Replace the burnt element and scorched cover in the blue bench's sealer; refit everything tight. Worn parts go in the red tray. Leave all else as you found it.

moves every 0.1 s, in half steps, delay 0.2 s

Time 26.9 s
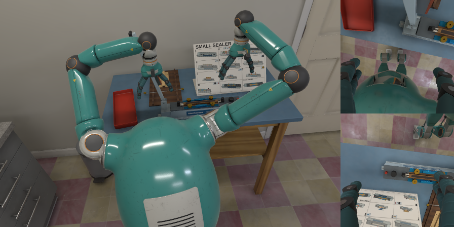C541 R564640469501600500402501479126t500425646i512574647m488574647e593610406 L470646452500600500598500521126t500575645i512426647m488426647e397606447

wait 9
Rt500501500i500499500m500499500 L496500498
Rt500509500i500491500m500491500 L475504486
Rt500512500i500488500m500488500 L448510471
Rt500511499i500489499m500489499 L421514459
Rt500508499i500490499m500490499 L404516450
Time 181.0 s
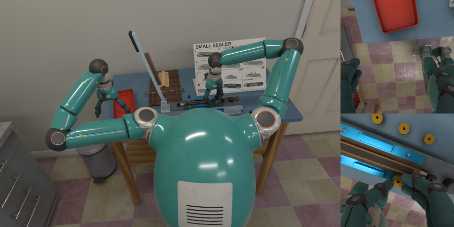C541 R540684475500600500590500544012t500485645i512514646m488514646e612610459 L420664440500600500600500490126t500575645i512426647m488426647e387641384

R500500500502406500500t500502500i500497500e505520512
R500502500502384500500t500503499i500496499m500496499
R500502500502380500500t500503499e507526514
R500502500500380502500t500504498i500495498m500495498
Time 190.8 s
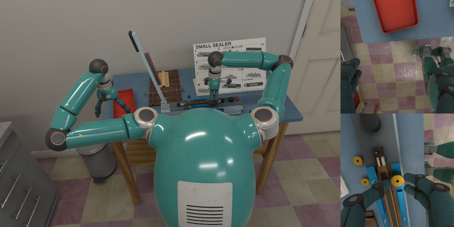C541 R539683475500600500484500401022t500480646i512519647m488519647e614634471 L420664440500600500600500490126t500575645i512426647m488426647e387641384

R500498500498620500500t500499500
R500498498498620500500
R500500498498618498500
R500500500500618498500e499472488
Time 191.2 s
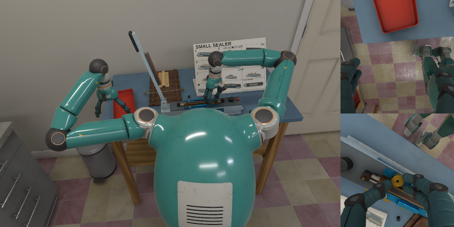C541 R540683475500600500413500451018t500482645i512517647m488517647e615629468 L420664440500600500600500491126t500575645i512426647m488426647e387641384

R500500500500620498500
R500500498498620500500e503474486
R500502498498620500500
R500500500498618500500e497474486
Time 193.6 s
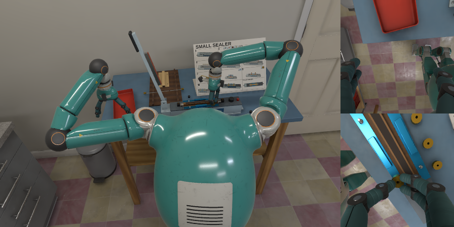C541 R540684475500600500532500595006t500489644i512512646m488512646e613614461 L420664440500600500600500490126t500575645i512426647m488426647e387641384

R500504500500380502500t500505498
R500504500502378502500i500492497
R500504500502378500500e505524512
R500504500502378500500
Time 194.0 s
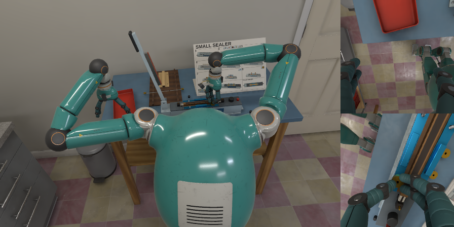C541 R540684475500600500456500590005t500490643i512512646m488512646e614620464 L420664440500600500600500490126t500575645i512426647m488426647e387641384

R500504500500378500500
R500504500500378500500e499524512
R500504500500378502500
R498504500502378502500
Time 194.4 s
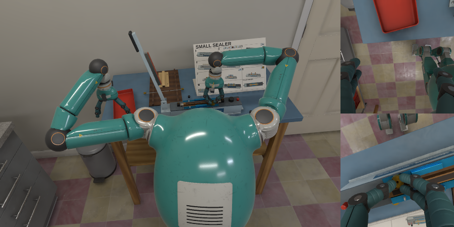C541 R540684475500600500401500512005t500490643i512512646m488512646e615625467 L420664440500600500600500491126t500575645i512426647m488426647e387641384

R498504500502378502500e499528512
R498504500500380500500
R498506500500378500500e495526512
R498506500500378502500
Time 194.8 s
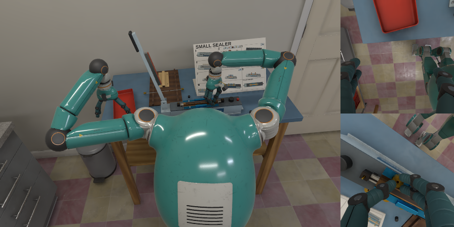C541 R540684475500600500429500430005t500490643i512512646m488511646e615631469 L420664440500600500600500490126t500575645i512426647m488426647e387641384

R498506500500378502500e495526510
R498506500500380502500
R498506500502380502500
R498506500502378502500e495524508
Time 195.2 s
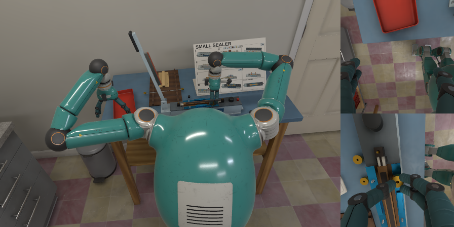C541 R540684475500600500499500400005t500490643i512512646m488511646e614636471 L420664440500600500600500490126t500575645i512426647m488426647e387641384

R496506500500386500500
R496506500500428500500
R498506500500472502500
hold
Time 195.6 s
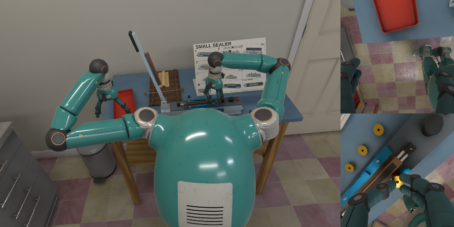C541 R539684475500600500582500443005t500490643i512512646m488512646e613640473 L420664440500600500600500490126t500575645i512426647m488426647e387642384

hold
R496500500
R496496500498506500500t500502499i500496498m500497498
R498496500498548500500t500495501i500503500m500504500
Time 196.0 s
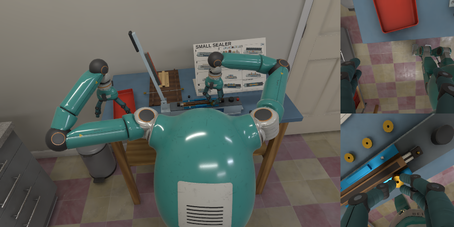C541 R539684475500600500588500453005t500490643i512512646m488512646e613641473 L420664440500600500600500490126t500575645i512426647m488426647e387642384

R498496500500594500500t500490502i500507500m500508500e503476492
R498496500500616498500t500490502i500508501m500508501
R500498500500618498500
R502500502500618500500e509472487
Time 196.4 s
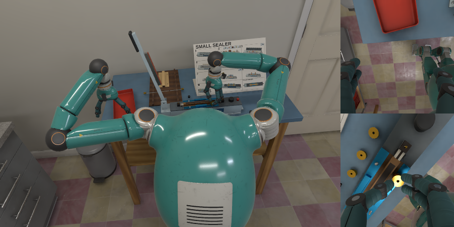C541 R539683475500600500558500418015t500484645i512516646m488516646e613639473 L420664440500600500600500491126t500575645i512426647m488426647e387642384

R502500502498620500500i500499500
R502500500498620500500t500504499i500496499m500497499
R502500500498620498500t500502500i500498500m500498500e503472488
R502500500498620498500t500503499i500498499m500498499
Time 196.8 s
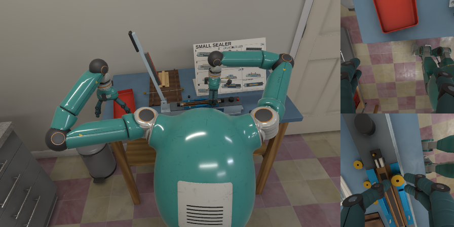C541 R539683475500600500484500401023t500480645i512520647m488520646e614633470 L420664440500600500600500490126t500575645i512426647m488426647e387641384

R502500498500620500500t500500501i500500501m500499500
R500500498500618500500i500500501
R500500498498618500500i500501500m500500501e501476488
R500500500498620498500
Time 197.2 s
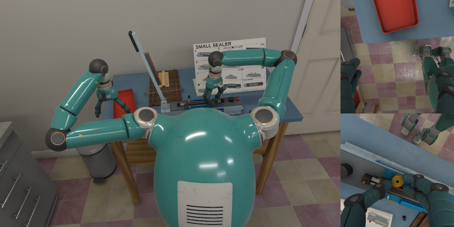C541 R540683475500600500408500460018t500482645i512517647m488517646e615628468 L420664440500600500600500490126t500575645i512426647m488426647e387641384

R500500498498620498500e499470486
R500498498498620500500
R500498500498618500500
R498500500498618500500i500499500e495472486
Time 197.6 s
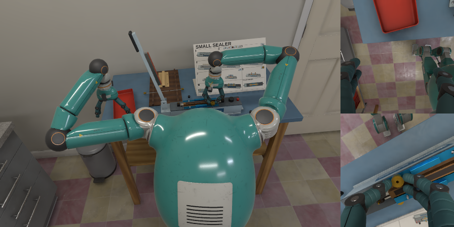C541 R540683475500600500412500547018t500482646i512518646m488518647e614623465 L420664440500600500600500491126t500575645i512426647m488426647e387641384

R498500500498620498500
R500500498500620498500
R500500498500618500500
R500500500498618500500e495472484
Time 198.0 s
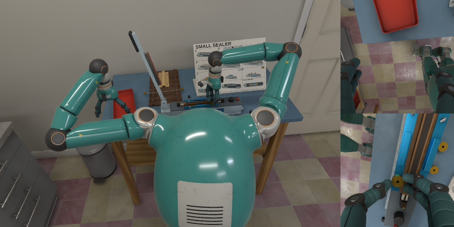C541 R540683475500600500481500598018t500482646i512517646m488518647e614617463 L420664440500600500600500490126t500575645i512426647m488426647e387641384

R498500502498620500500
R498500502498620500500
R498500500498612500500t500501500e491474485
R500504500500570500500t500505498i500498499m500497499
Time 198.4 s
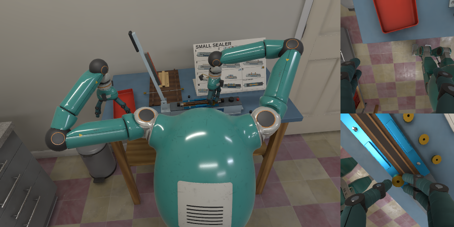C541 R540683475500600500564500577018t500482646i512517646m488518647e612611460 L420664440500600500600500490126t500575645i512426647m488426647e387641384

R500508500t500504500i500497500m500496500
Rt500503500i500496500m500495500
Rt500499501m500500501
R500502500498500500500t500503499i500499500m500498499
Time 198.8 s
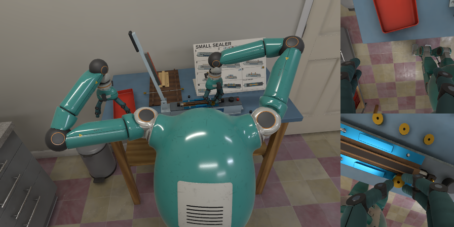C541 R540684475500600500590500544013t500485645i512515646m488515647e611608458 L420664440500600500600500490126t500575645i512426647m488426647e387641384

R500504500500492500500t500505498i500499499m500497498
R500504500500450500500t500506498i500497499m500495498
R500502500502406500500e505522514
R502502500502384500500
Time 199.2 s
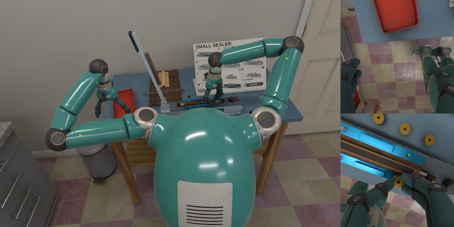C541 R540684475500600500587500550011t500487645i512515646m488515646e611608458 L420664440500600500600500490126t500575645i512426647m488426647e387641384

R502504500502378500500i500497499e507528516
R500506500502378500500t500503499i500497499m500496499
R500506500502378500500e503528516
R500506500500378500500t500504499i500495499m500495499
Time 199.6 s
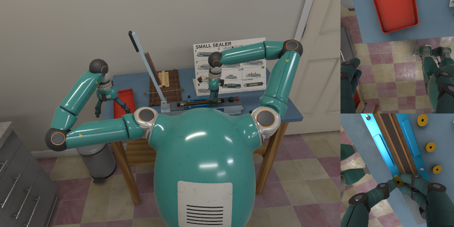C541 R540684475500600500521500598006t500490644i512513646m488513646e613613461 L420664440500600500600500490126t500575645i512426647m488426647e387641384

R500506502500378500500e505526514
R500506502500378502500t500506498i500494498m500494498
R500506500502378502500
R500506500502378502500e501530514
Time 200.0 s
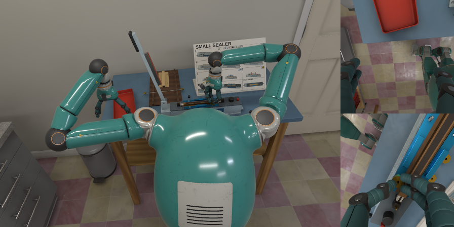C541 R540684475500600500437500578005t500490644i512513646m488512646e614619463 L420664440500600500600500490126t500575645i512426647m488426647e387641384

R498506502500378500500
R498506502500378500500e497526514
R498506502500378502500
R498506500502378502500e501528512
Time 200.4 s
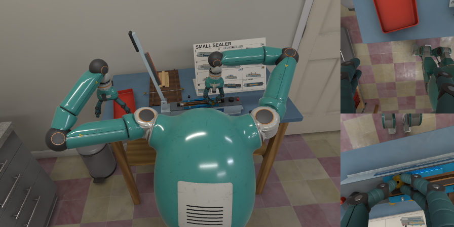C541 R540684475501600500400501501005t500490644i512513646m488512646e615624466 L420664440500600500600500490126t500575645i512426647m488426647e387641384

R498506500502378502500
R498508500500378502500e499526510
R498508500500378502500e497526510
R496508500500378502500e499530512
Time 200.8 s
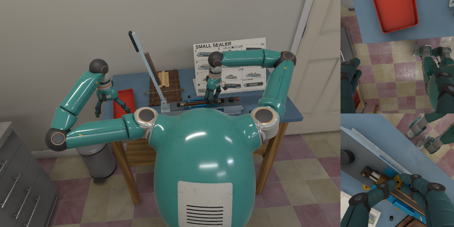C541 R540683475500600501437501423005t500490644i512513646m488512646e615630469 L420664440500600500600500490126t500575645i512426647m488426647e387641384

R496508500500376500500e495532514
R496508500500378500500e493528513
R496508498500380502500e495528510
R496508498500378502500e495528510
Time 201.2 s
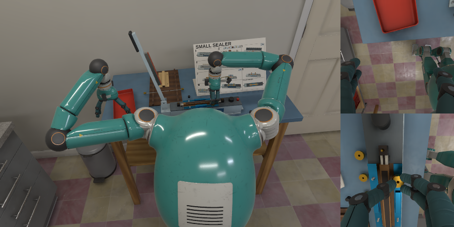C541 R540683475500600501521500402005t500490644i512513646m488512646e614635471 L420664440500600500600500490126t500575645i512426647m488426647e387641384

R498508498500386500500
R498508498500426500500
hold
hold
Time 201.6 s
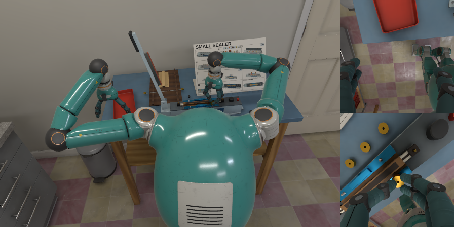C541 R539683475500600501585500448005t500490644i512513646m488513646e613640473 L420664440500600500600500490126t500575645i512426647m488426647e387641384

hold
R500502500498498500500t500505498i500495498
R500498500498504500500t500500499i500498499m500498499
R500496500500540500500t500490501i500506500m500506500
R500498500500580500500t500488502i500508501m500508501
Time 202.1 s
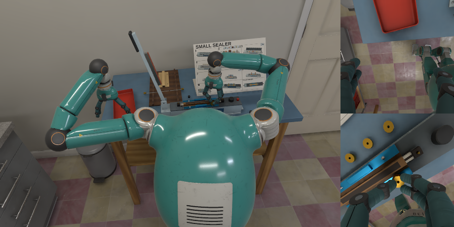C541 R539683475500600500588500452005t500490644i512513646m488513646e613641473 L420664440500600500600500490126t500575645i512426647m488426647e387641384

R500500500500598500500t500489502i500508501m500508501e507474489
R500500500498602498500t500495501
R502498500498604498500i500501500
R502500500498604500500
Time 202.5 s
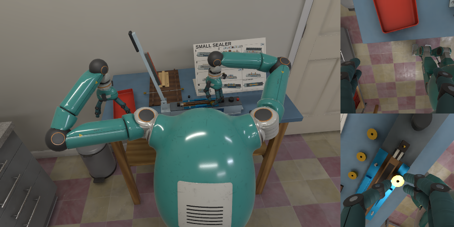C541 R539683475500600500563500422020t500481645i512519647m488518646e613637472 L420664440500600500600500491126t500575645i512426647m488426647e387641384

R502500500500602500500e505478490
R500500500500602498500
R500500500498604498500
R500500500498604500500e501474488
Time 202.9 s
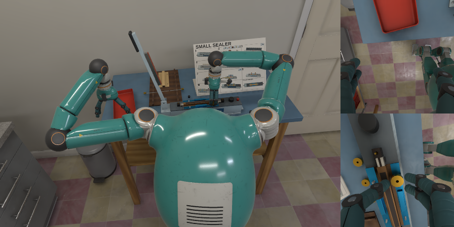C541 R539683475500600500482500402025t500478646i512521647m488521647e614633470 L420664440500600500600500490126t500575645i512426647m488426647e387641384

R502500500500602500500
R502500500500596500500
R500508500498560500500
R500514500498522500500
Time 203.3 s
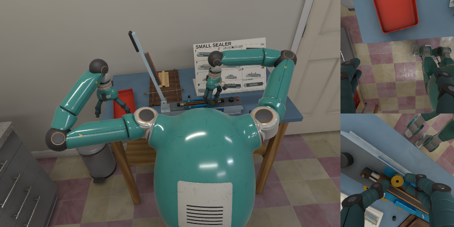C541 R540683475500600500424500435025t500478646i512521647m488521647e615628468 L420664440500600500600500490126t500575645i512426647m488426647e387642384

R500514500
R500508500t500505500i500495500m500496500
R500504500m500495500
Rt500506500i500495500m500495500
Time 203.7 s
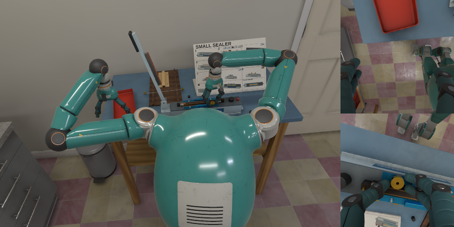C541 R540685475500600500406500466025t500478646i512521647m488521647e615628468 L420664440500600500600500491126t500575645i512426647m488426647e387641384

Rt500501500i500494500m500495500
Rt500503499i500498499m500498499
Rt500508497i500495498m500495498
Rt500513495i500492497m500493497
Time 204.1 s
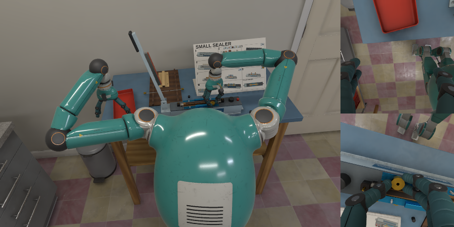C541 R540686475500600500406500466017t500482646i512516647m488516647e615628468 L420664440500600500600500490126t500575645i512426647m488426647e387641384

Rt500514494i500491496m500492497
Rt500514494i500490496m500491497
Rt500513495
hold
